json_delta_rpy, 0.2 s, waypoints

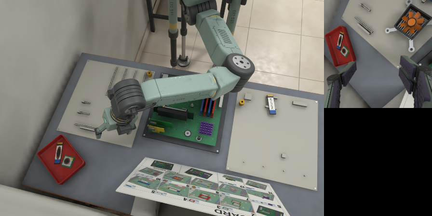R 783 -175 898, 11 -37 -92, -58 73 -36, 86. Base. Camera 1014 102 1681, -40 -16 -90, -24 97 -7

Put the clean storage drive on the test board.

{"arm": {"position": {"x": -23.8, "y": 49.3, "z": 7.0}, "rotation": {"roll": 1.5, "pitch": 3.3, "yaw": 6.0}, "grip": 0.72}, "base": {"forward": 0.1, "left": 0.0, "turn_left": 0.0}}
